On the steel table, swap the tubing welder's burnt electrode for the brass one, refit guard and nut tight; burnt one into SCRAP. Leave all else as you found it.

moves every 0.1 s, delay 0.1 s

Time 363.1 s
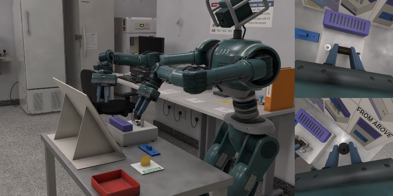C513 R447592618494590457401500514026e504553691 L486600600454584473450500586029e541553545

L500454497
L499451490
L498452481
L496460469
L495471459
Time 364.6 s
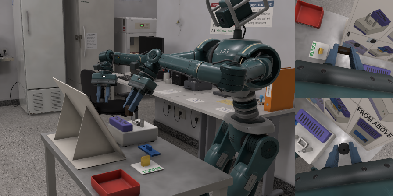C513 R447592618494590457401500514026e504553691 L480582540452582469446500584029e566545514

L495522452e519508489
L495523452500499501500e514507492
L494523453500499501500
L494521453499499502500
L494522452499498502500
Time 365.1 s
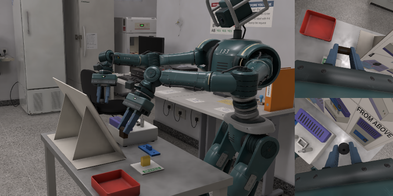C513 R447592618494590457401500514026e504553691 L476596512451581467445500583029e576550509

L494523452
L494522453
L495520457499499501500
L496517464
L496513473
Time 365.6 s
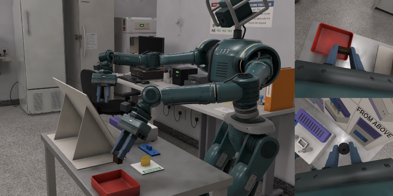C513 R447592617494590457401500514026e504553691 L474607488451580466443500582029e576555509

L497508482500499501500
L498505489
L499502494
hold
hold
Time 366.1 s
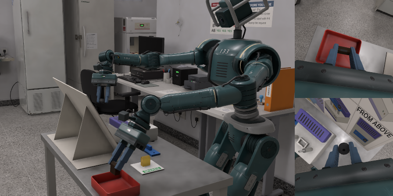C513 R447592618494590457401500514026e504553691 L473610482451580465442500582029e575556510

hold
hold
L503502500502500497500
L505505500504500494500
L505511500504500495500
L504516499502500497500
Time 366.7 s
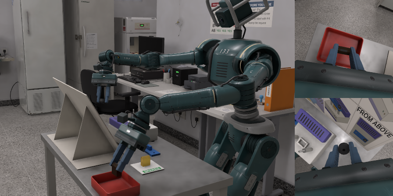C513 R447592618494590457401500514026e504553691 L474612482455583468442500582029e574556511

L502520499
L501521500
L500517500
L500513500500499500517
L500506500
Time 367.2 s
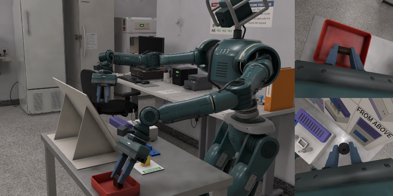C513 R447592617494590457401500514026e504553691 L475622482456584469442500582029e572560513

L500502500500500500500
hold
hold
hold
L500491501
L501481501
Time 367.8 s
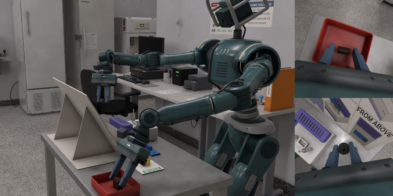C513 R447592618494590457401500514026e504553691 L475623482456585469442500581046e572560513

L502476502
L504477507
L509481520
L516485532500500500494e518489489
L521490543500502499500
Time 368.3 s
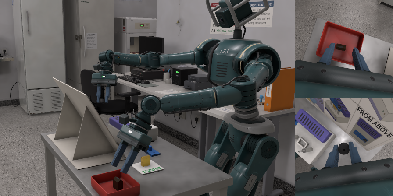C513 R447592618494590457401500514026e504552691 L478611488456584469442500581046e578555509

L523493548500504499500
L524497551501505499500
L524499550501504499500
L522500546501503499500
L520501541501503499500
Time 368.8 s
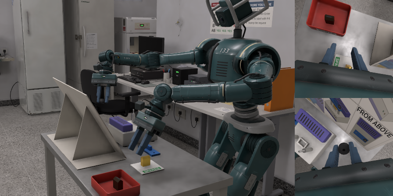C513 R447592618494590457401500514026e504552691 L489608511455585472447500585040e586553505

L515502531
L510501521500502499500
L504501511
hold
hold
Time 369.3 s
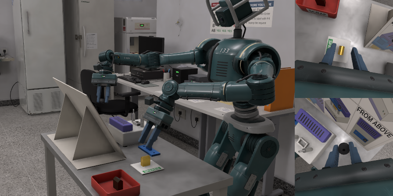C513 R447592618494590457401500514026e504552691 L495609525455585474450500587040e587554505

hold
L501508499500500500492
L501516499
L501521498500501500500e500503500
L500520499
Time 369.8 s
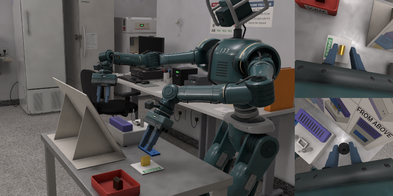C513 R447592618494590457401500514026e504552691 L496615525455585474451500587032e587555505

L500517499
L501515500
L501513500
L500510500
L500506500
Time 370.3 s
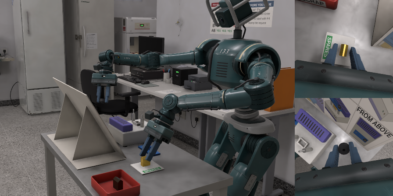C513 R447592618494590457401500514026e504552691 L496622525455585474451500587032e587557506

hold
hold
L500500500500500500468
hold
hold
hold
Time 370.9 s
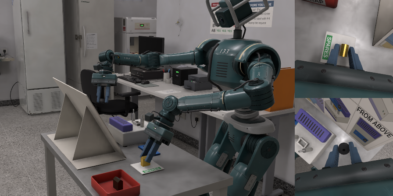C513 R447592618494590457401500514026e504553691 L496623525455585474451500587021e587558506

hold
hold
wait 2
L499489503
L499479507500501500500
L498473512500505500500
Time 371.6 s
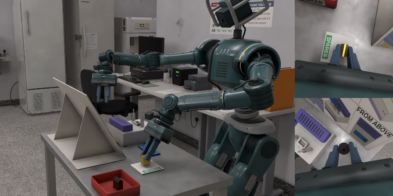C513 R447592617494590457401500514026e504553691 L496619526454585474451500587018e586557506

L497474518500511500500
L496474523500515500500
L496474528500518500500
L495472531500519500500
L495471532500520500500e492488502
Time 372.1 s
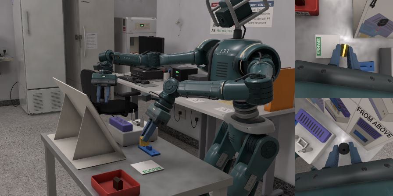C513 R447592618494590457401500514026e504553691 L494606537450585486473500596018e586553505

L495471533500520500500e493488501
L496473533501519501500e491491503
L496475533501519501500e489491504
L496476533500519500500e487493505
L496478532500519500500e486494506
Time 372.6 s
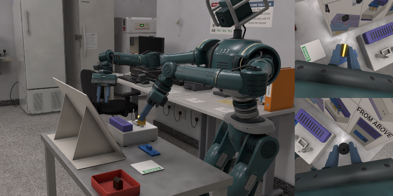C513 R447592618494590457401500514026e504553691 L491590557448585506512500599018e580547507

L496480532500519500500e486493506
L497482532500519500500
L497484533500519500500
L497485533500519501500
L497487532500519500500
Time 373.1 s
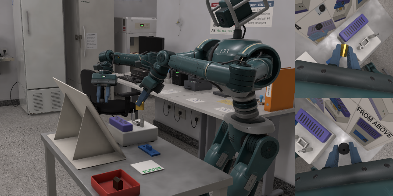C513 R447592618494590457401500514026e504553691 L489581574454585524546500589018e571545512

L497490532501519500500
L497491532501519500500
L498494531500519501500
L498496529500519501500
L499501526501518500500
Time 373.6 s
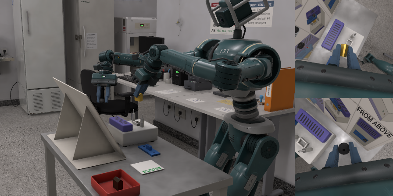C513 R447592618494590457401500514026e504552691 L488577591465585538574500567018e561545518

L499506522501517500500
L499516519500513500500
L498525517500508500500
L499534512
L499538506
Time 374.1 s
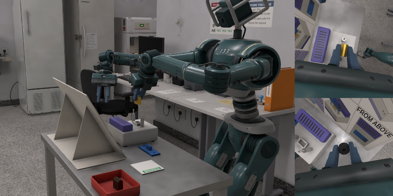C513 R447592618494590457401500514026e504552691 L487586600474585545586500551018e556549523

L500534502e501512501
L500526501
L500520500
L500517500
L500510499
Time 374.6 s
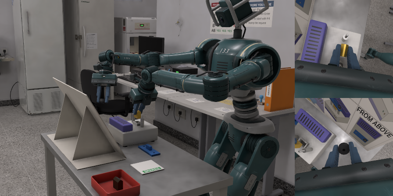C513 R447592618494590457401500514026e504552691 L487602601474585545586500551018e556556524

hold
hold
hold
L500501500
L500503500
L501505500
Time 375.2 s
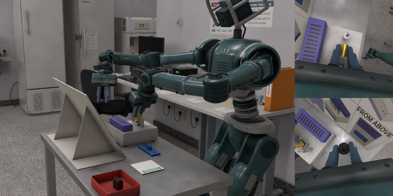C513 R447592618494590457401500514026e504552691 L487603601474585545586500551018e556557524

L501505499500501500500
L501505499
L500504500
L500505500
L500505500
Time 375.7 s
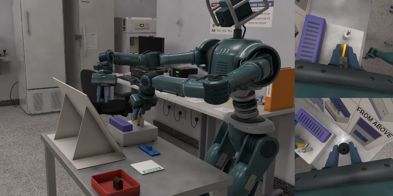C513 R447592618494590457401500514026e504552691 L487606601474585545587500550018e556558524

L500505500
L500504500
L500503500
hold
hold
L500500500
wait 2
